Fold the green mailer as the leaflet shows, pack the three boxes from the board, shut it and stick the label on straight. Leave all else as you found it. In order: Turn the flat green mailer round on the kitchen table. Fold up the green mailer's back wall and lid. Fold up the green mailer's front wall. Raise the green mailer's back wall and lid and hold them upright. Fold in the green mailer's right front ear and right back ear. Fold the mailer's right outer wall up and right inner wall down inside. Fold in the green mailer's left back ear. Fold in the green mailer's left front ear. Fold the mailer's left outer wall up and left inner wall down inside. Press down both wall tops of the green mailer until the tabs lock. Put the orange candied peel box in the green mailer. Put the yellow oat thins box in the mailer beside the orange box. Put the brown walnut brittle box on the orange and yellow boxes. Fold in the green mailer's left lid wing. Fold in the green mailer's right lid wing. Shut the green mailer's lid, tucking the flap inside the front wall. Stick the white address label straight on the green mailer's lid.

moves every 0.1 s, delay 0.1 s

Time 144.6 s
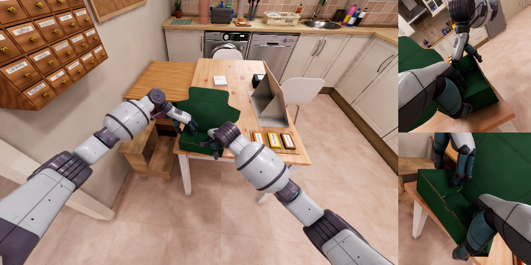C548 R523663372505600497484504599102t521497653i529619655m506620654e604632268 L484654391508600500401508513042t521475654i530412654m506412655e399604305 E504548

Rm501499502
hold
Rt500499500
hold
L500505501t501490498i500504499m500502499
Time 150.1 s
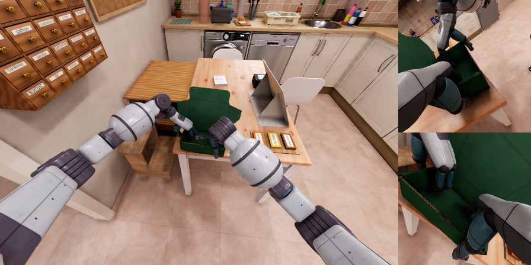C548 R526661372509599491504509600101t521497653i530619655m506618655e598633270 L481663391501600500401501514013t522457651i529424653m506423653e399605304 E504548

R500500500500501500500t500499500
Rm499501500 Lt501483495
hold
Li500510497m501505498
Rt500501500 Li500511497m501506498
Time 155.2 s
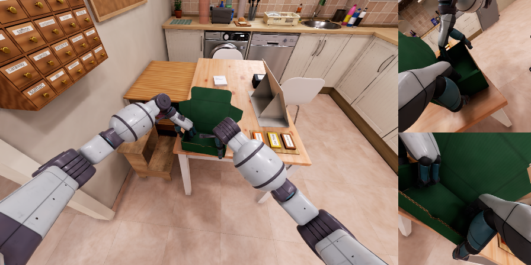C548 R533660372507599490516509598102t521497653i530619655m506620654e600634268 L482663391502600500401502515004t522451651i530427653m506426653e400605305 E504548

R501504500499499502500t500500501 L496509500
R498503501499498502500m493495501e503499500 L497509500
R495503501500497502500m495495501e503498500
R492502502501496502500m496495501 L498509500
R491500502501495502500t501503500m498498500 L499509500
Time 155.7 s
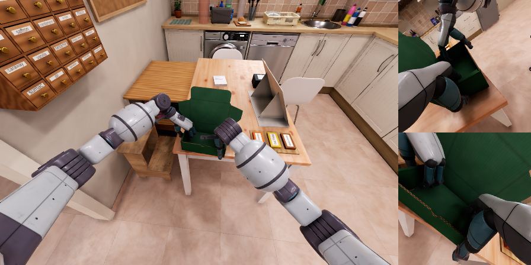C548 R530661372506600492507507599102t520495654i530619655m498615655e602633267 L481663391501600500401501514004t522451651i530428653m506426653e399605305 E504548

R494500502501497502500m504503500
Rm506505499
Rm506504499
Rt500499500m505502499
R499501501m503501500
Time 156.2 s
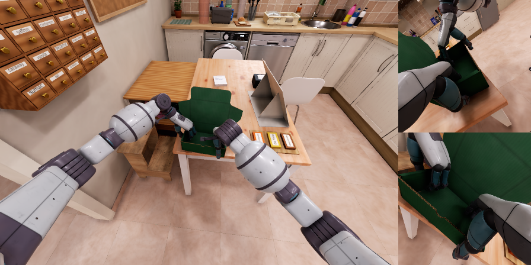C548 R528661372504600494503506600101t521498653i530619655m503619654e602633267 L482663391501600500401501514004t522452651i530428653m506426653e399605305 E504548

hold
hold
hold
hold
R498490498
R497479496501500499500
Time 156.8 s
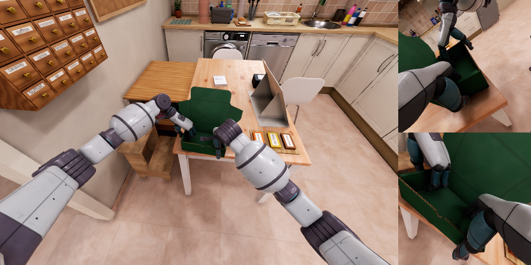C548 R528659371504600494504506600102t521497653i530619655m506619655e602633267 L482663391501600500401501514004t522452651i530428653m506426653e399605305 E504548

R499471498502500499500
R502468501502501500500
R504465502502503500500
R505468503501503499500e502492513 Lm500506498
R503480503501502499500e502493510
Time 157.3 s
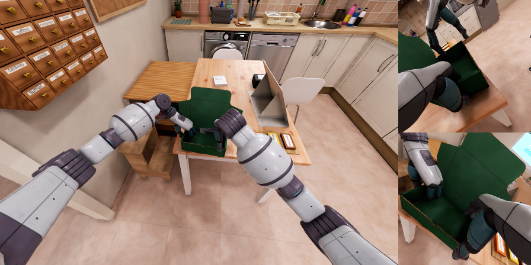C548 R529641371504600498507502600102t521497653i530619655m506619655e602630272 L482663391501600500401501514004t522452651i530428653m506426653e399605305 E504548

hold
hold
R500501501
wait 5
R506501506500502500500t500502500i500496500m500497500
R512500510500504499500t500506500i500493500m500493500
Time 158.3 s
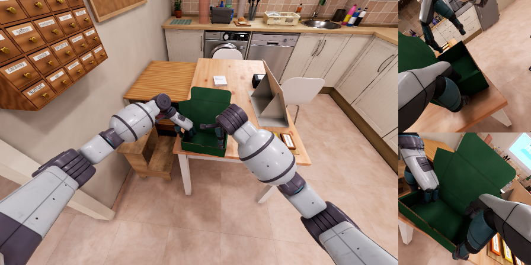C548 R530639372505600499508501600102t521497653i530619655m506619655e603629273 L482663391501600500401501514004t522452651i530428653m506426653e399605305 E504548

R514500511500505499500t500509500i500490500m500490500
R514500511500505499500t500510500i500489500m500489500
R514500511500505499500t500510500i500495500m500495500
R513500511501505499500t500503500i500495500m500495500
R510502509501504499500t500502500i500497500m500496500
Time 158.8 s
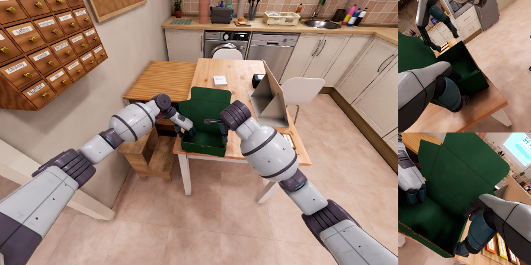C548 R538639377506600498517501599077t521510654i530607655m506607655e604628275 L482663391501600500401501514004t522452651i530428653m506426653e399605305 E504548

R507504506t500502500
R504505504500501499500
R501506502t500501500i500498500
R500506501t500505500i500495500m500497500
R500506501t500501500i500499500m500499500
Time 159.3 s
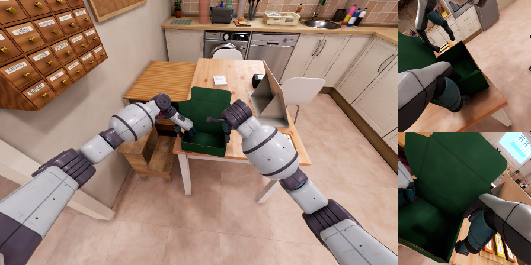C548 R540640379507600499520500598071t521512654i530603655m506603655e604628274 L482663391501600500401501514004t522452651i530428653m506426653e399605305 E504548

Ri500501500m500501500
Rm500501500
Rm500501500
hold
R500502501
R500505501
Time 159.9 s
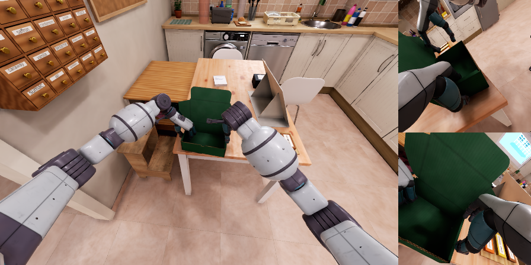C548 R541642379507600499520500598070t521513654i530603655m506603655e604628274 L482663391501600500401501514004t522452651i530428653m506426653e399605305 E504548

R500509501
R500510500
R500509500
R500509500
R500512499
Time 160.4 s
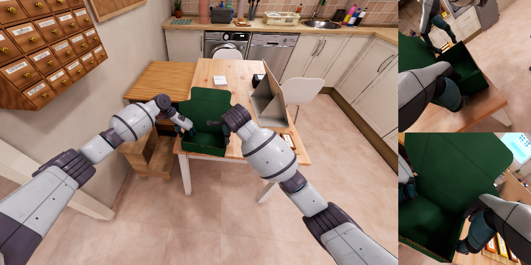C548 R541644379507600499520500598070t521513653i530603654m506603655e604629273 L482663391501600500401501514004t522452651i530428653m506426653e400605305 E504548

R500514498 L498509500
R499516498
R500517498
R500518499t501498500e504503493
Rt501497500
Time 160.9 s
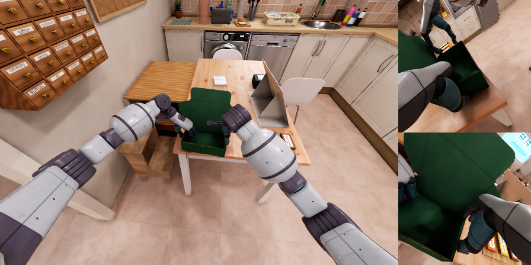C548 R540645379506600498520500598069t521515653i530605654m506603655e604629273 L482664392501600500401501514004t522452651i529428653m506426653e400605305 E504548

Ri500497500
Rt502496501
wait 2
R500516499i500496501 L498508500t501491497i500506499m500503499
R500515499t502495500 L498507500t500501500i500501500m500501500
R500514499 L498506500i500499500m500499500
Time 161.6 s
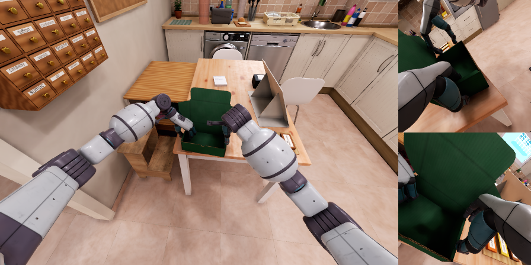C548 R540644379506600498520500598069t521514653i529604655m506603655e604629273 L482663391501600500401501514005t522452651i529428653m506426653e399605305 E504548

R501513499
R501511499t503495501i501496500 L498504501t500501500i500498500m500499500
R500510500 L499501500i500498500m500499500
L500494500500501500500t500505500i500494500m500495500
R500509499t502495500i500497500 L501486501t500510501i500490501m500492500
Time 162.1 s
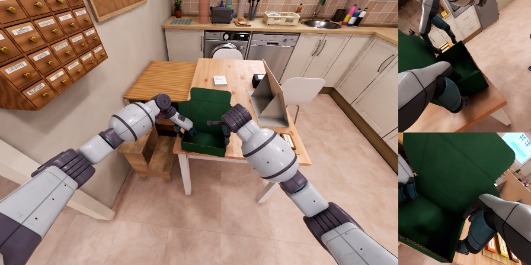C548 R541644379507600499520500598070t521512654i530602655m506603655e604629272 L481662390500600500401500515011t522455651i529424653m506423654e399605304 E504548

L502474501500502500500t500511502i500489502m500491501
Rt502496500i500498500 L502469500i500494502m500496501
Ri500499500 L502467500500502500500t500505501i500500501m500500501
Rt502497500 L500470500499502500500e496486508
L497475502
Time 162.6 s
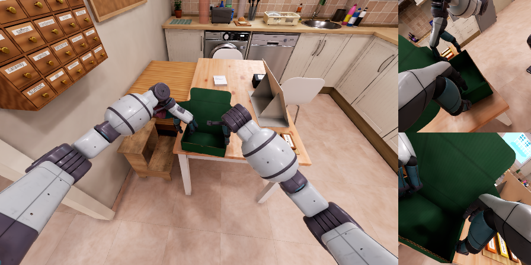C548 R541644379507600499520500598070t521512653i530602655m506603655e604629272 L482646391500600501402500518030t522466653i529416655m506416655e397599308 E504548

Ri499499500 L492483503
L488491503
L486496504
Ri499500500 L490500503
hold
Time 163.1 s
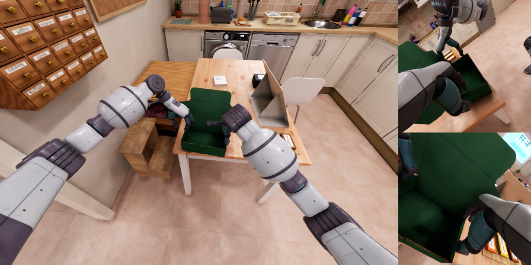C548 R541644379507600499520500598070t521512653i530602655m506603655e605629272 L477640392500600500402500518030t522467653i529417655m506417655e394596308 E504548

hold
R500509499500501500500t503497501
hold
hold
Rt503497500i500500499
L501501500
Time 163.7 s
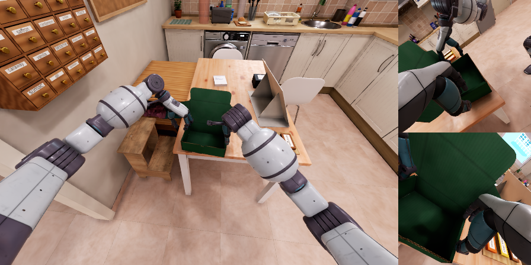C548 R541644379506600498520500598070t521513654i529603655m506603655e604629272 L477640392500600500402500518030t522467653i529417655m506417655e394596308 E504548

hold
Ri501500500
hold
Ri500500501
L500504500
L499509499
L499512498
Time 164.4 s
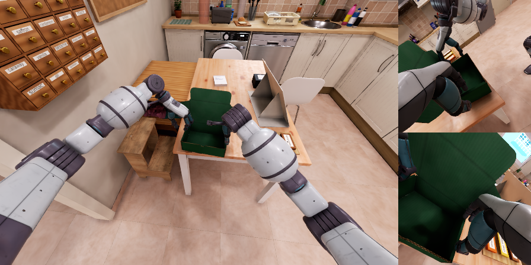C548 R541644379506600498520500598070t521513653i530603655m506603655e604629272 L477642391500600500402500518030t522467653i529417655m506417655e394597307 E504548

Ri500501500 L499512499
L499511500
Rt503498500 L498512500
L498515500
R500509500 L497518500i501500500m500499501
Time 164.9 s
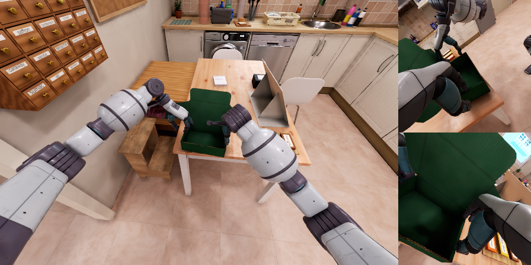C548 R540645379506600498520500598070t522513653i530603654m506603655e604629273 L476644391502600500402502518029t522467653i529417654m506418654e394598307 E504548

L497519500m500498501
L497520500
Rt501497501 L497521500i501499501m500497502
Ri500500501 Li501498501m500496503
Rt501496501 L496520500
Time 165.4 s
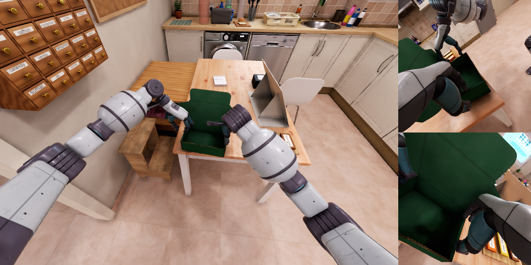C547 R540644379506600498520500598070t523513653i530604655m506603655e604629273 L477645392504600500402503518028t522467653i530418654m506419652e394599307 E504548

Ri500499500 Lm499496504
Rt500496500 Li500497501m499495504
Rt500497500i500501500
Rt499503500i500498500m500499500 L497520500i500497502m499494505
R500503501t499500500i500501501m500501500 L497514500
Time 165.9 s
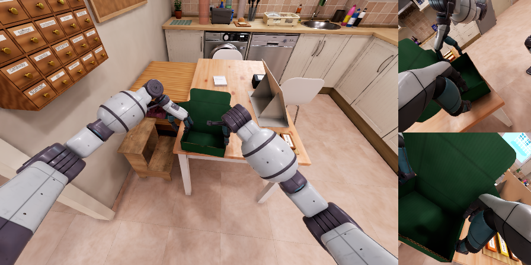C547 R540644379506600498520500598070t523513654i530603655m506603655e604629273 L476645391504600501402503518029t522467653i530418654m506419652e393599307 E504548

R501493501t499489501i500511502m500512501 L497503500
R503483499t499477499i500522499m500523500 L496494500m500493505
R506476493t500481499i500523497m500517500 L494485500
R511478486t500484497i500515497m500517498 L493479500i500501499m501498501
R517483482500499499500m500509499e519493492 L490478500500498500500m500504498e490488501
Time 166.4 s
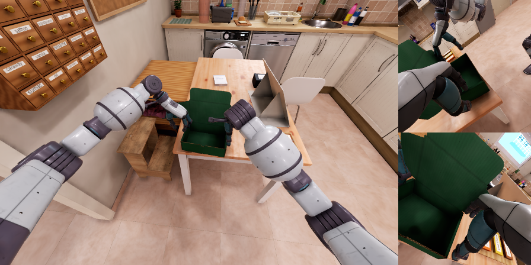C548 R543635375507600499521500598114t522492653i530628654m506624655e607627272 L474638390501600500402501518033t522467653i530416656m505412658e392596306 E504548

R521490486 L488484503499494498500i500501499m500505497
R523496496499498498500 L488489508497490495500m500504497
R524501504498497497500t500499500 L489494511496488492500
R526501508499497497500 L488495513497486492500
R526501509499498497500 L489495512497485492500
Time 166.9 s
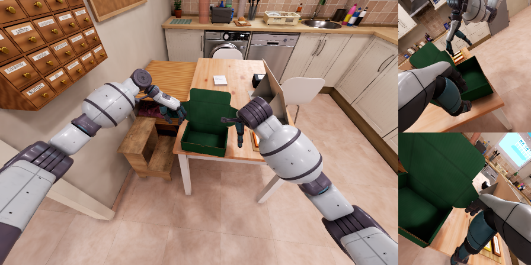C548 R556632373511599499516500599119t522486652i530630653m506631654e617623268 L468631394511599497401511500030t522467653i530417655m506417654e386595302 E504548

R526501508499498496500 L489494511497485491500
R526501508500497496500 L489495511497485491500
R526501509500497497500 L489495512497485492500
R526501509500497497500e516489497 L489496512497485492500
R525501509500497497500e515489497 L489495512497485491500
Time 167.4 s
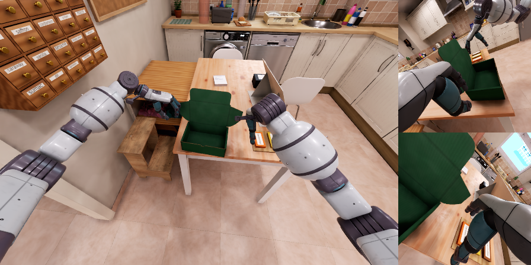C548 R571632378517598499511500599119t522486652i530630653m506631654e625618267 L463627401528596497408526471030t522467653i530417655m506417654e382598297 E504548

R524503508499498497500e513491496 L489496511496486491500
R522505508500498498500 L489496511496486492500
R519508508500499499500 L489498510495486492500
R516511508 L489498509494486491500
R514511508 L489499509493487491500e494504491
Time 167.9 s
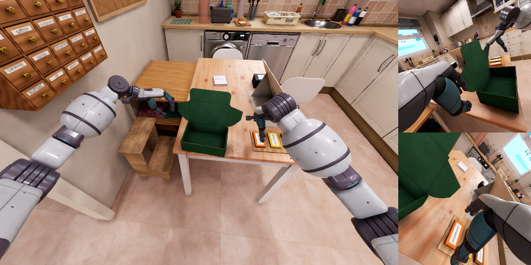C548 R582635383520598498508500600119t522486652i530630653m506631654e630615266 L457625407544590497424536445030t522467653i530417655m506417654e379601291 E504548

R514512507 L489500509493487491500e494503492
R514512507 L490500509493487491500
R514512507 L490500509493487491500
R514512507 L490499509493487491500
R514512508 L489499508493487491500
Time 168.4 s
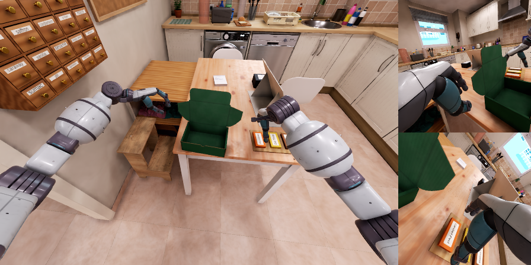C548 R590642387520598498508500600119t522486652i530630653m506631654e631615264 L452623412559580498447538424030t522467653i530417655m506417654e377603287 E504548

R510509506 L492500506494490493500
L496500503498495497500
R501501500
hold
hold
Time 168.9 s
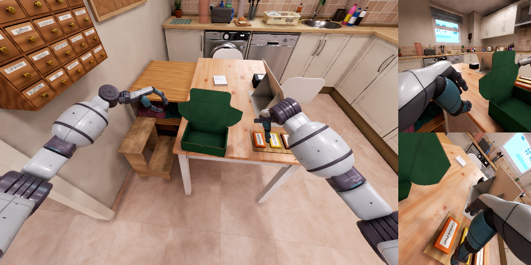C548 R592644388520598498508500600119t522486652i530630653m506631654e631615263 L450623413564577500456537418030t522467653i530417655m506417654e376604285 E504548

hold
hold
R500500499 L500500499
hold
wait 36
R498511500500499500500
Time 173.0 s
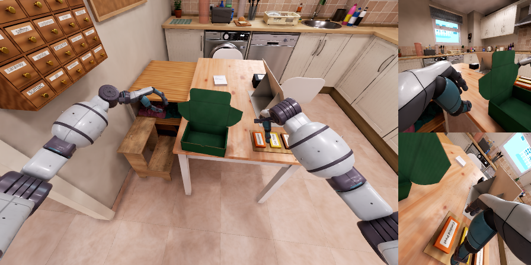C548 R592644388520598498508500600119t522486652i530630653m506631654e631615263 L450623413564577500456537418030t522467653i530417655m506417654e376604285 E504548

R497522500
R497526500
R498522501
R499519501
R500518500
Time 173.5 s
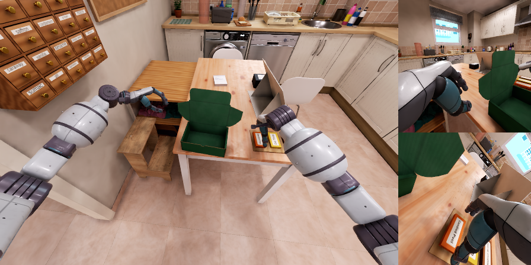C548 R591654388520598498507500600119t522486652i530630653m506631654e629618261 L450623413564577500456537418030t522467653i530417655m506417654e375604285 E504548

R500517499
R499515500e500501497
R499509500e501499499
Re501500499
hold
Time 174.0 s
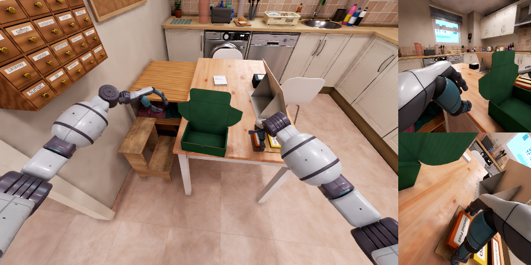C548 R591662388521598498507500600119t522486652i530630653m506631654e628620260 L450623413564577500456537418030t522467653i530417655m506417654e376604285 E504548

hold
hold
hold
Rt500505501i500496501m500499500
Rt500509501i500492501m500495500
Rt500510501i500492501m500492500
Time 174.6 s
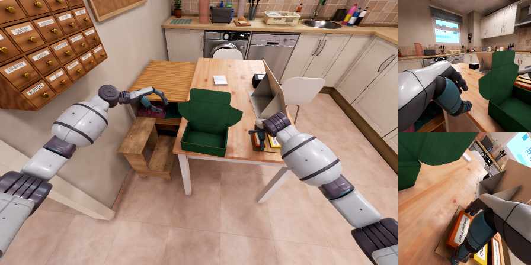C548 R591661388521598499507500600116t522491653i530625654m506629654e629619260 L450623413564577500456537418030t522467653i530417655m506417654e375604285 E504548

Rt500507500i500494500m500490500
Rt499501500i499500500m500494500
Rm500499500
Rt500508501i500496501m500499500
Rt500514502i500492502m500498501
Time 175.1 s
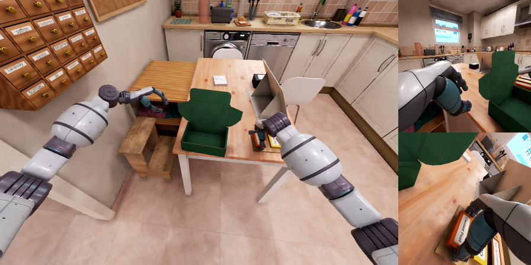C548 R591661388521598499507500600106t522495653i530622654m506622654e629619260 L450623413564577500456537418030t522467653i530417655m506417654e375604285 E504548

Rt501517502i500490502m500496501
Rm500495501
hold
Rt500513501m500495500
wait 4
R500493500
R500485500
R501481500
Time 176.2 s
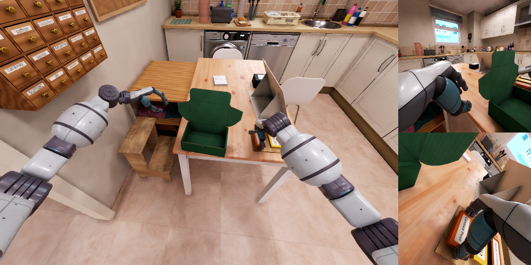C548 R591659388521598499507500600104t522497653i530621655m506622655e629619260 L450623413564577500456537418030t522467653i530417655m506417654e375604285 E504548

R500484500
R500490500
hold
hold
hold
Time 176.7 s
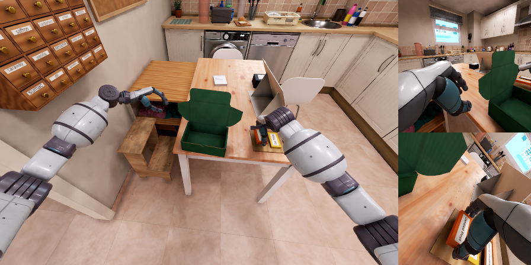C548 R591654388520598499507500600104t522497653i530621655m506622655e630618261 L450623413564577500456537418030t522467653i530417655m506417654e376604285 E504548

R492488494500492500500
R484476488500484500500
R481471485500481500500t501514501
R479474484500481500500
R474478483500481500500
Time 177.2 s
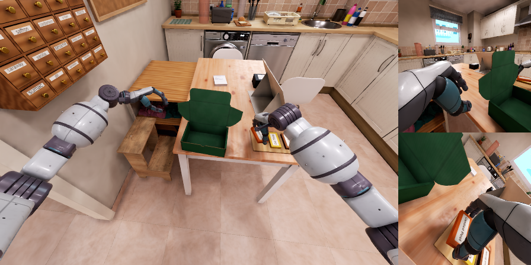C548 R583643383521598504482500598104t522498653i530622655m506622655e636613259 L450623413564577500456537418030t522467653i530417655m506417654e375604285 E504548

R470482482500481501500
R466485481499481501500
R464487480499481501500
R463488480499481501500
R463489482500481501500
